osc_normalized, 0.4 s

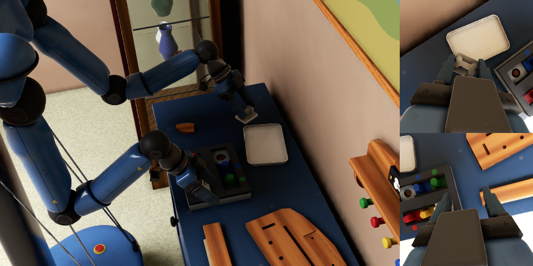R 488 -258 110, 57 -6 -82, -11 -99 0, 70. L 675 71 92, 44 -42 -79, -70 -72 -1, 48. Base. Camera 336 -1272 1198, 10 75 -65, 98 -20 -8

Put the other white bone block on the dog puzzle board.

[0.000, 0.000, 0.000, 0.000, 0.000, 0.000, -0.48, -0.163, -0.184, -0.002, -0.008, -0.009, 0.442, 0.17, 0.000, 0.000, 0.000]
